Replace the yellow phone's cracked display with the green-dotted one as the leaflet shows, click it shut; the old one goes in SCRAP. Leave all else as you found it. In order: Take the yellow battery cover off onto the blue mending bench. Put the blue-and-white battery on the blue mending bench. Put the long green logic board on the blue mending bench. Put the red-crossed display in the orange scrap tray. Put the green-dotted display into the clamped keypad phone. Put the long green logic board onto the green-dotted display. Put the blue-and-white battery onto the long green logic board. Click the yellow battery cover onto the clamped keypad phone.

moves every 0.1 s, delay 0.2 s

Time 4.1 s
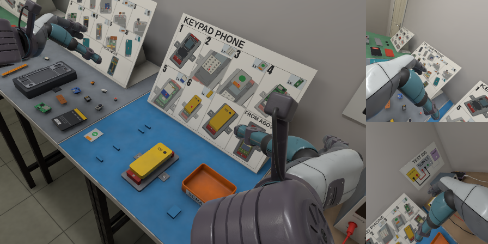C543 R550570322497545589599511498119t521486652i530630654m506630655e559608186 L446590420570555546550508414119t521513652i530370654m506370654e321610394

hold
Li499500500m500502500
Li497500500m500524498
Li494500500m500554482
Li493500499m502566454
Lm503546449
Lm502519464
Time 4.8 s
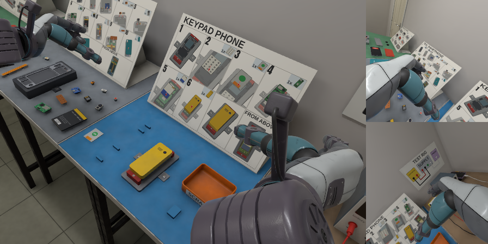C543 R550570322497545589599511498119t521486652i530630654m506630655e559608186 L446590420570555546550508414101t521514652i525371653m506413644e321610394

Lm501505486
Lm500502492
Lm500500495
Lm500500496
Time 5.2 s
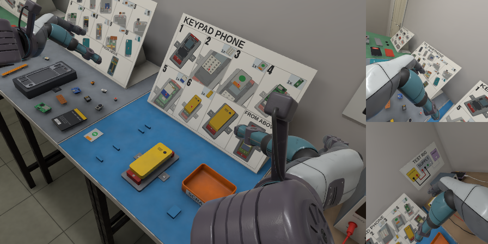C543 R550570322497545589599511498119t521486652i530630654m506630655e559608186 L446590419570555546550508414084t521514652i522374654m508446598e321610394

L502501499500501501500
L505503497500503503500
L508505496500505505500
L511506494500507507500
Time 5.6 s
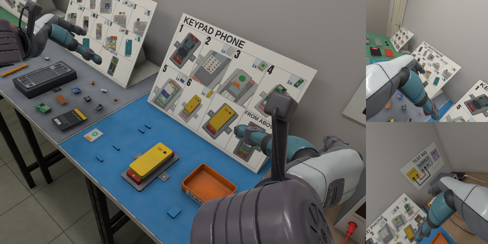C543 R550570322497545589599511498119t521486652i530630654m506630655e559608186 L447590419569557544548509413083t521514652i522374654m508446593e322610394

L514508492500510509500
L517510490500512511500
L518512488501514513500e507496504
L520512485501516514500e507493506
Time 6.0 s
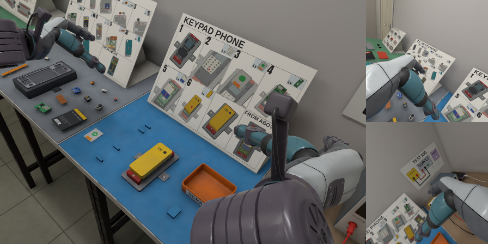C543 R550570322497545589599511498119t521486652i530630654m506630655e559608186 L452594415567566535535514407083t521514652i522374654m508446593e325610396

L521513482501518515500e509494506
L522514480502520516500e510495506
L523515478503523516500e510494505
L523515476504525517500e511493506
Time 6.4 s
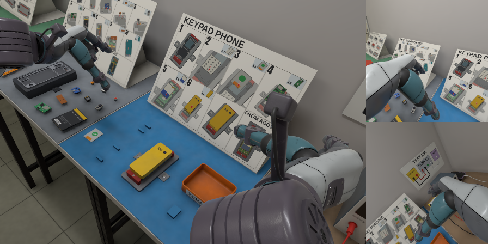C543 R550570322497545589599511498119t521486652i530630654m506630655e559608186 L461601408557579521506521402083t521514652i522375654m508446593e330608398

L522515474504526517500e513492507
L521514473505527516500e513491507
L520514473506528516500e513491507
L518512472507530515500e514489506
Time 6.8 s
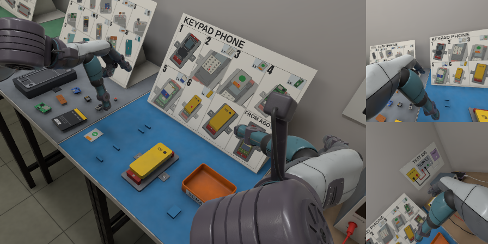C543 R550570322497545589599511498119t521486652i530630654m506630655e559608186 L469607398543590509470523407083t521514652i522375654m508446593e334606401

L517511471507531514500e514488506
L515511472507531513500e514488506
L514510472508531512500e515487506
L513508473508531510500e515486506
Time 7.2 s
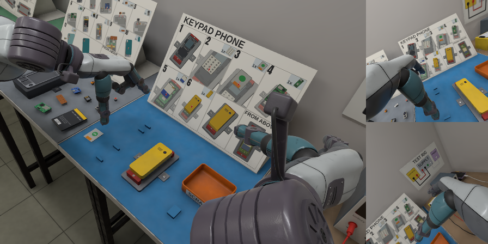C543 R550570322497545589599511498119t521486652i530630654m506630655e559608186 L477613386523597504430520432083t521514652i522375654m508446593e341602404

L513506475508530509500e513485507
L512505476508530507500e515486505
L511504478508529506500e513485505
L509504480507528505500e512484504
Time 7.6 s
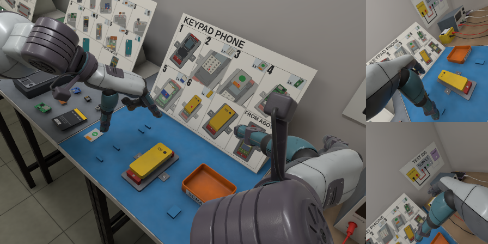C543 R550570322497545589599511498119t521486652i530630654m506630655e559608186 L482616376510599509405512472083t521514652i522375654m508446593e348596407

L509502481507527503500e511484504
L509502483507525502500e512485503
L508501485507523502500e511486503
L508500486506522501500e509485503
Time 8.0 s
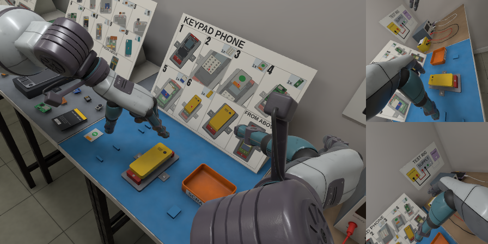C543 R550570322497545589599511498119t521486652i530630654m506630655e559608186 L486618368509598517401507513083t521514652i522375654m508446593e354589409

L507500488505520500500e509487502
L507500490505518499500e509488501
L506499491504515499500e507489501
L506499492503513499500e506489501
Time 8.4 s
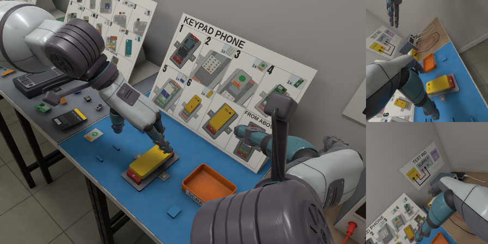C543 R550570322497545589599511498119t521486652i530630654m506630655e559608186 L490618362514596523410502543083t521514652i522375654m508446593e359583410

L505499494503511499500e505491501
L504500495503509499500e504493501
L503500496502507499500e504494500
L503500497501505499500e503496500
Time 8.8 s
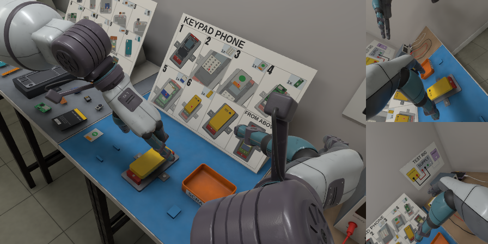C543 R550570322497545589599511498119t521486652i530630654m506630655e559607186 L493617360520595526419500559083t521514652i522375654m508446593e361579411

L502499499501503500500
hold
hold
hold
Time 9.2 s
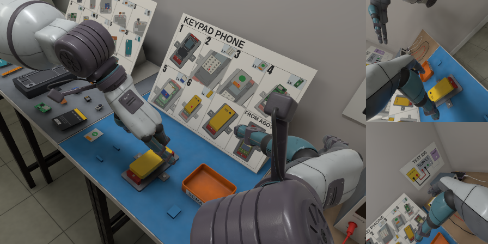C543 R550570322497545589599511498119t521486652i530630654m506630655e559608186 L494617359522594527424500564083t521514652i522375654m508446593e363577411

L500502501t500498501i500503501
L501505502t500494501i500507500
L501508503500501499500t500491501i500509500
L502511504t500489501i500509499
L502515505t500489501i499509500
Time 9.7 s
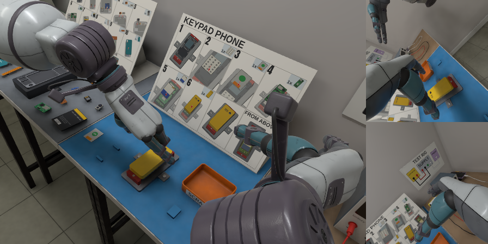C543 R550570322497545589599511498119t521486652i530630654m506630655e559608186 L494618359522594526423499564080t521512652i522379655m508446593e363577411

L502518505i500510500
L502519503t500496498i500511500
L501518502t500494499i500511500
L500516500t500491500i500505500e497505500
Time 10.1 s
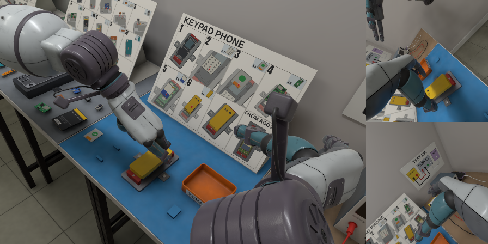C543 R550570322497545589599511498119t521486652i530630654m506630655e559608186 L495624361523594526424500565059t522498654i521391655m508446593e362581411

L500512500t500490500i500505500
L500508500t500489500i500504500
L500506500t500501500i500501500
L500504500t500493500i501510499m500500498
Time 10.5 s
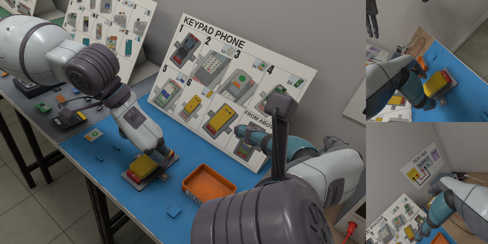C543 R550570322497545589599511498119t521486652i530630654m506630655e559608186 L495631361523594526424500565046t522489653i522401655m508446593e362584410

L500504500t500499500i500501500m500499500
Lt500495500m500500501
Lt500497500m500500501
Lt500499500i500502500
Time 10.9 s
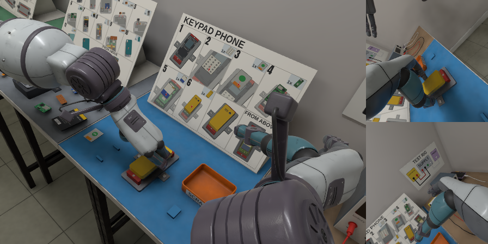C543 R550570322497545589599511498119t521486652i530630654m506630655e559608186 L495633361523594526424500565036t522483653i522408654m508446592e362585410

Lt500497500i500506500
Lt500494500i501509500
Lt500490500i500505500
Lt500489500i500499500
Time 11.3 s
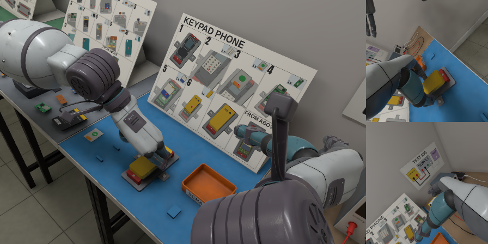C543 R550570322497545589599511498119t521486652i530630654m506630655e559608186 L495633361523594526424500565033t522480653i522408655m508446593e361585410

Lt500495499i501508499m500500499
Lt501484496i503521495m500500496
Lt502473492i505533490
Lt502470491i505534489m500500496
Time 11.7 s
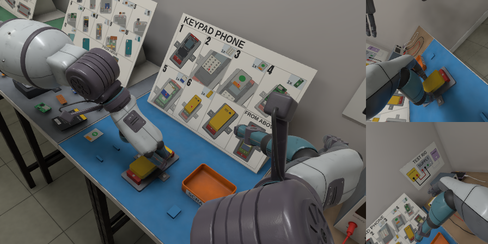C543 R550570322497545589599511498119t521486652i530630654m506630655e559608186 L495633361523594526424500565026t522473653i522409655m508446592e361585410

Lt503468491i506535489m500500496
Lm500500496
Lm500500496
Lm500500496
